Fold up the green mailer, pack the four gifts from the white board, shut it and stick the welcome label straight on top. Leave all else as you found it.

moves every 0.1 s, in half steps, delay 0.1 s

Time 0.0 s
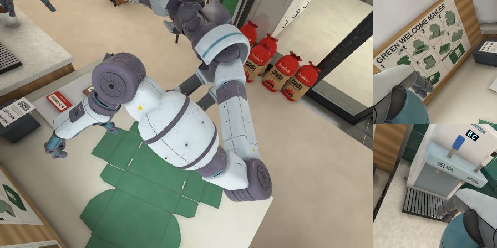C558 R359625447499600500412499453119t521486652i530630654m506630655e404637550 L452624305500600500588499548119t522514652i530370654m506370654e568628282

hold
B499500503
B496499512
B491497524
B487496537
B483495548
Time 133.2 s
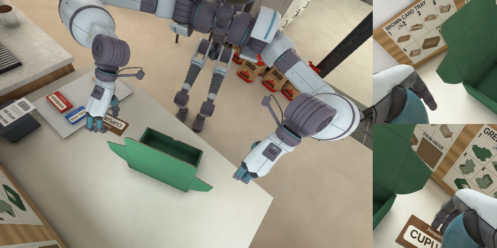C558 R457651334500600501458501409054t521520653i530594654m506595654e403597453 L569635293499600501560500580019t521469653i523414655m509446593e682628354

R589496454497494499500e531482423
R593498461e534484424
R595498464498498501500e538480424
R596500466500498500500e541482424
R596496466e545484424
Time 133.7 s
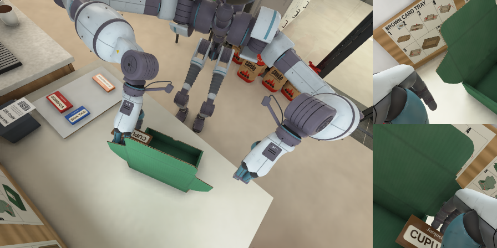C558 R482651323500600501461501408054t521520653i530594654m506595654e413592432 L569635293499600501560500580019t521469653i523414655m509446593e682628354

R596498466500498500500e548488425
R593500465498496501500e552486427
R592504466e554488431
R581522468e548502436 Le504494502
R565550475499498498500e540518446
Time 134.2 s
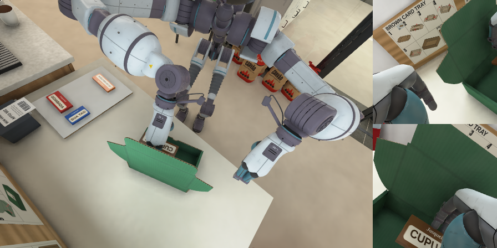C558 R506653315500600501463500407054t521520653i530594654m506595654e427590413 L569636293499600501560500580019t521469653i523415655m509446593e682627354

R536572483
R511586491
R496584493
R496576498e501534490
R500556500e504524491
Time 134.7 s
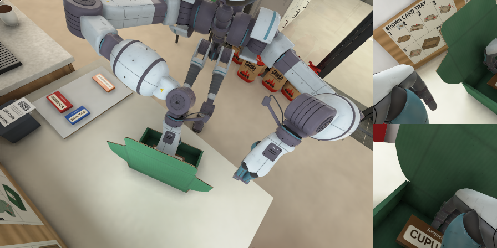C558 R510673312501600501464501407054t521520653i530594654m506595654e429600407 L569635293499600501560500580019t521469653i523414655m509446593e682627354

R500534500
R501520502
hold
hold
hold
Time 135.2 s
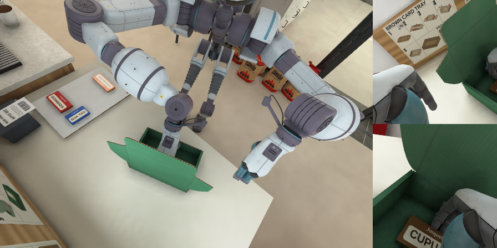C558 R510678312501600500464500407054t521520653i530594654m506594654e429602406 L569635293499600501560500580019t521469653i523414655m509446593e682627354

R500500500
hold
Rt500504500i500498500m500498500
R500496500t500501500i500499500m500500501
R500494500t500499500i500501500m500501500
R500492500
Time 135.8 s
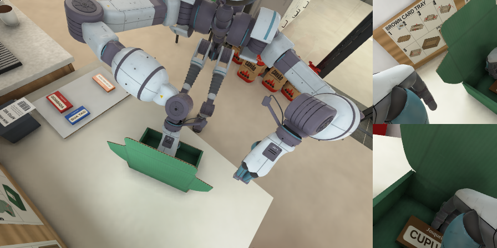C558 R510677312501600500464500407055t521519653i530594655m505595655e429602406 L569635293499600501560500580019t521469653i523414655m509446593e682628354

R500490500t500499500i500501500m500501499
R500486500t500498500i500503500m500503500
R501462502t500495500i500506500m500506500
R501426506t500496500i500506500e503458510
R496400512e498442520
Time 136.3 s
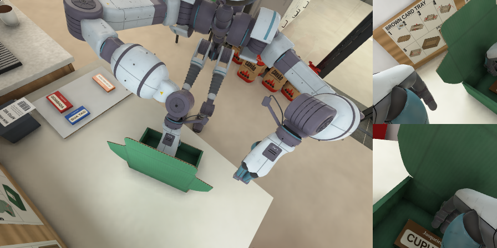C558 R511671312501600500464500407063t521516653i530599654m505599654e429600407 L569636293499600501560500580019t521469653i523414655m509446593e682628354

R487394517501502502500e490442529
R460418524e475462543
R427452530502504499500e455484562
R402482535502506499500e444504573
R393494536500506500500e442510579
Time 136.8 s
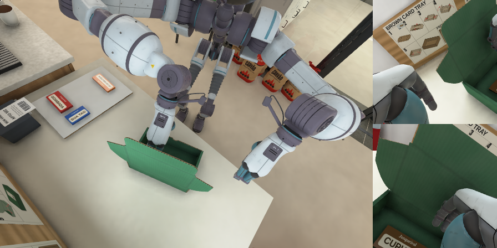C558 R500651318500600500461500408066t521515653i530601654m505601654e424589417 L569636293499600501560500580019t521469653i523415655m509446593e683627355

R396500536500506500500e448512577
R396500536500506500500e450514581
R396502536503506501500e456518578
R393504536503506501500e458522578
R394504537500508500500e462522581
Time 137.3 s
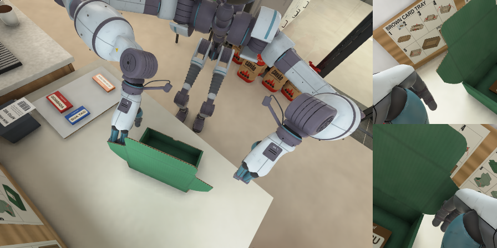C558 R469651328500600500456501410066t521515653i530601654m505601654e407594442 L569636293499600501560500580019t521469653i523414655m509446593e683627355

R395502539500508500500e466516583
R400502543500508500500e469520584
R402502547500508500500e473518584
R402506551501508502500e476522584
R402506554501508502500e480522584
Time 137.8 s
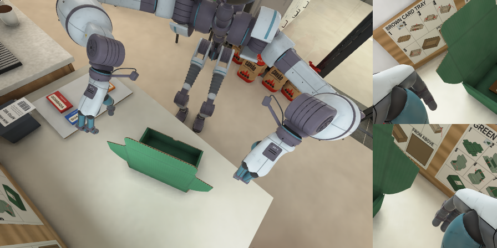C558 R442652340501600500450500414066t521515653i530601654m505601654e399600464 L569635293499600501560500580019t521469653i523414655m509446593e683627355

R403508556500510500500e485522581
R406504556500510500500
R406506556500510500500
R406506556501510502500
R406508556501510502500e497520574
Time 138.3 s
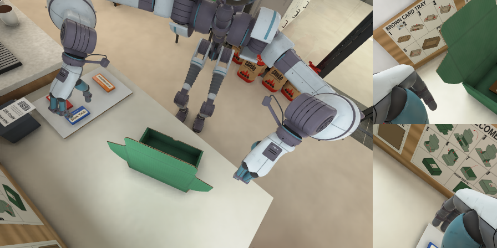C558 R417653354501600500442500418066t521515653i530601654m505601654e396607486 L569635293499600501560500580019t521469653i523415655m509446593e682627354

R406506556500510500500
R406508556500510500500
R407512558501510502500
R419530548501508502500
R443560534500506500500
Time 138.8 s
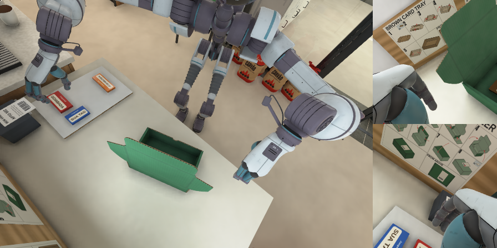C558 R393657369500600500436500424066t521515653i530601654m505601654e396613503 L569635293499600501560500580019t521469653i523414655m509446593e682627354

R467564519
R486536508
hold
hold
hold
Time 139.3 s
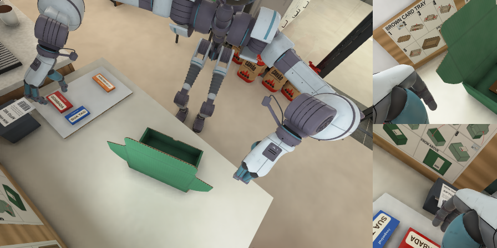C558 R389665371500600500435500424067t521515653i530601654m505601654e397616507 L569635293499600501560500580019t521469653i523415655m509446593e682627354

hold
R500512500t500503500i500498500m500498500
R502522499500502500500t500505500i500495500m500495500
R502530499t501510500i500495500m500498500
R500530500t500501500i500499500e497498499
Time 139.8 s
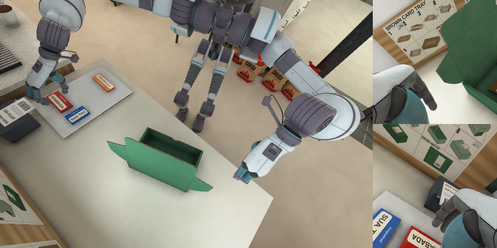C558 R389669371500600500434500425058t521519653i530597654m505598654e397616506 L569635293499600501560500580019t521469653i523415655m509446593e682627354

R500532500t500502500i500498500m500499500e497496499
R500530500t500498500i500499500
R500528500t500499500i500499500
R500522500
hold
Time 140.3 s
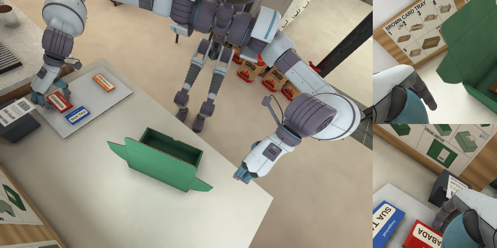C558 R389676371500600500434500425057t521519653i529596654m506597654e397616506 L569635293499600501560500580019t521469653i523414655m509446593e683627355

hold
hold
Rt500502500i500499500m500498500
R500502500t500505500i500495500m500495500
Rt500501500
Rt500499500m500495500
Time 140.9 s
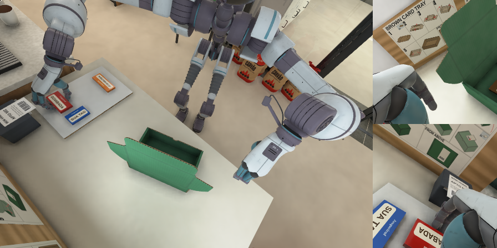C558 R389676371500600500434500425054t521520653i529594655m506594655e397616506 L569635293499600501560500580019t521469653i523415655m509446593e683627355

Ri500495500m500501500
Rt500504500i500499500m501500500
R501502502t500508499i500498499m500499499
Rt500509499i500497499m500497499
Ri500495499
hold
R500500500
R500490500
R500476500
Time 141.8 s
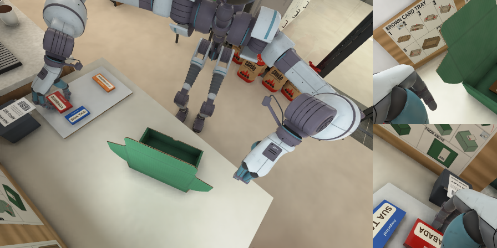C558 R389676371500600500434500425052t521521653i529594654m506594654e397616507 L569635293499600501560500580019t521469653i523415655m509446593e683627355

R500454500
R502438499
R509426495
R521422488502498499500
R542438473502494499500
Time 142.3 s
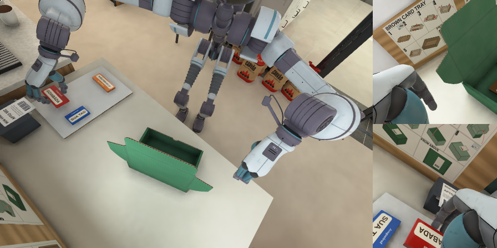C558 R390662370500600500434500425052t521521653i529594654m506594654e396614505 L569635293499600501560500580019t521469653i523415655m509446593e682627355

R566458458501490502500e497474455
R580478450501488502500e497470448
R584488450500488500500
R584494450502490499500
R584494450500488500500
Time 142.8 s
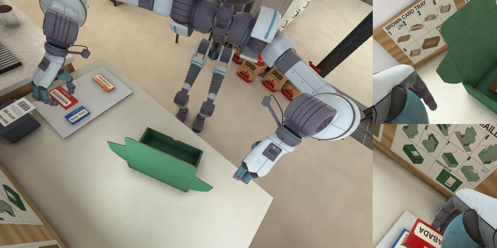C558 R408654359500600500441500419052t521521653i529594654m506594654e396608491 L569636293499600501560500580019t521469653i523414655m509446593e682627354

R586494449500488500500
R586494449499488498500e505478434
R585492447499488498500e508470432
R584494450500488500500
R585494451500490500500
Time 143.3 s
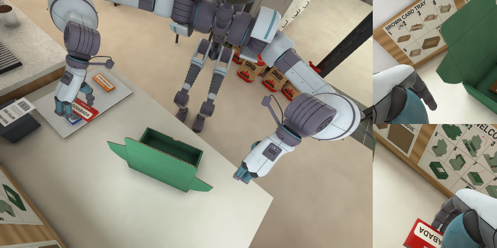C558 R431652346500600501450501413052t521521653i529594654m506594654e397602473 L569635293499600501560500580019t521469653i523414655m509446593e682627354

R585496452499490498500
R586496453499490498500e518478429
R587494455500492500500e521474427
R589494458500494500500e525478425
R590496460499494498500e528482425
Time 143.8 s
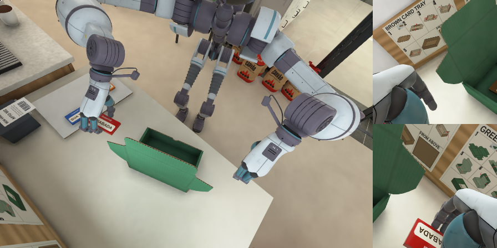C558 R454651334500600501457501410052t521521653i529594654m506594654e403597453 L569635293499600501560500580019t521469653i523415655m509446593e682627354

R591498462499494498500e530482426
R592496464e536480423
R594498467498498501500e537484425
R594498467498498501500e541484424
R593500468500496500500e544488425
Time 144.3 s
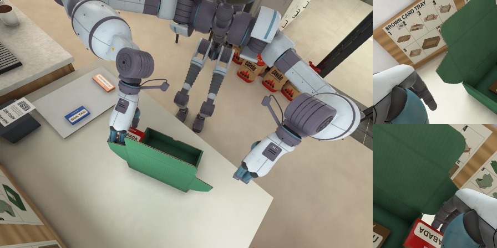C558 R478651324500600500460500408052t521521653i529594654m506594654e412592433 L569635293499600501560500580019t521469653i523414655m509446593e682627354

R592500466e548488425
R592500466e550484428
R592500466500498500500e555488428
R584516469498496501500e552496434
R571538471
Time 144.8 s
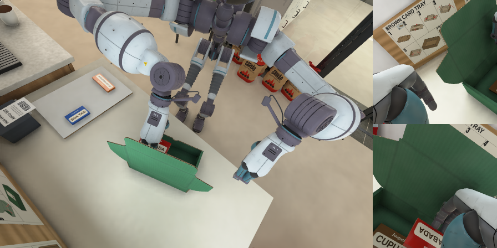C558 R503651316500600501463501407052t521521653i529594654m506594654e426589414 L569635293499600501560500580019t521469653i523415655m509446593e682627354

R543560479
R518578487499500498500e509538476
R501582495e501540486
R496572498e499534491
R499552498
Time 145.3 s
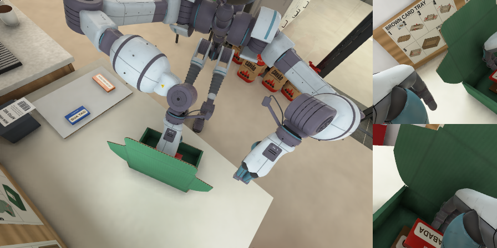C558 R510669312500600500463500407052t521521653i529594654m506594654e430598407 L569635293499600501560500580019t521469653i523415655m509446593e682627355

R500534500
R501516502
hold
hold
hold
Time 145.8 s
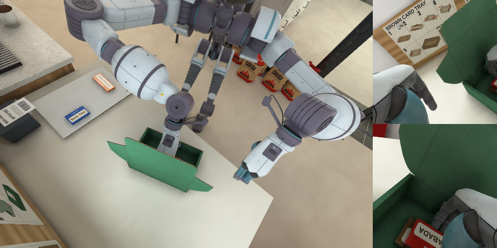C558 R510675312500600500463500407052t521521653i529594654m506594654e429600407 L569635293499600501560500580019t521469653i523414655m509446593e683627355

R500498500t500505500i500497500
R499494498t500502500i500499500m500499500
R499492498t500499500i500501500m500501500
R500490500
R501488502t500499500i500501500m500501500
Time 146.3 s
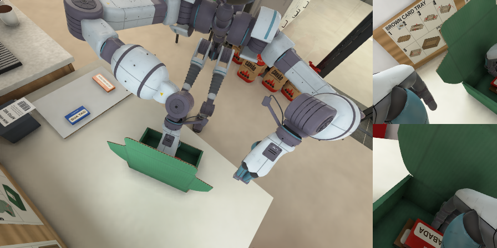C558 R510674311500600500463500407054t521520653i529594654m506595654e429600407 L569635293499600501560500580019t521469653i523415655m509446593e683627355

R501478502t500498500i500503500m500503500
R502446503t500494500i500506500m500506500e501468509
R501412509i500506500m500506500e500448516
R485400518
R462412525503502501500
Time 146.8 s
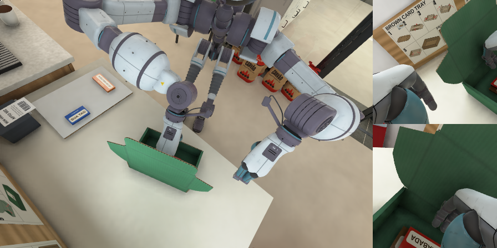C558 R510658314500600500464500407066t521515653i529601654m506601654e428592411 L569636293499600501560500580019t521469653i523415655m509446593e682628354

R430444530502504499500e459482557
R408480534502506499500e448498568
R396498536500506500500e445510575
R395502535500506500500e447512578
R397500534500506500500e453512577
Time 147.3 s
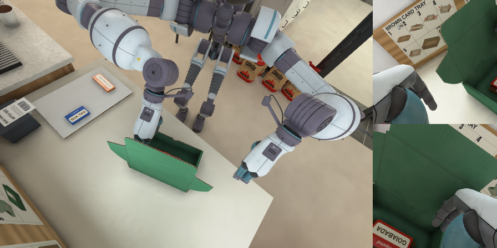C558 R487651322501600500459500409067t521514653i529601654m506601654e415591429 L569636293499600501560500580019t521469653i523414655m509446593e683627355

R398502535501506502500e456514578
R397504538501506502500e460516577
R398502540500508500500e460520582
R403500548500508500500e464520584
R412502559502508499500e468520587
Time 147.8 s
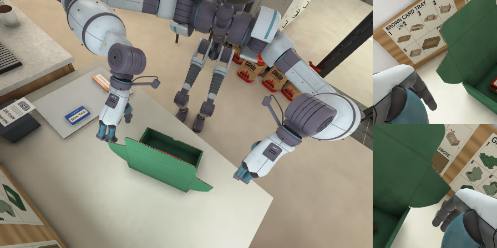C558 R460651332500600500453500411067t521514653i529601654m506601654e404596450 L569635293499600501560500580019t521469653i523414655m509446593e683627355

R427504576502508499500e470520595
R441504589500508500500e473524600
R453506598501510502500e478524599
R461508602501510502500e483526601
R465508602503510501500e485530604
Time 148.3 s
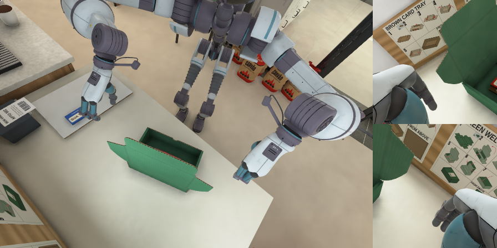C558 R444652356500600499447499416067t521514653i529601654m506601654e397602477 L569635293499600501560500580019t521469653i523415655m509446593e683627355

R466506604502510499500e493534605
R466506604502510499500e499530608
R466506604503508501500e502540608
R466506604503508501500e508548607
R465508602502510499500
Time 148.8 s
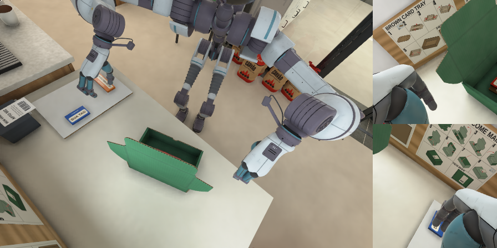C558 R435654383500600499440499420067t521514653i529601654m506601654e397613506 L569635293499600501560500580019t521469653i523415655m509446593e683627355

R465510602502510499500
R468518598503508501500
R475546575503506501500
R483568550502506499500
R492552521
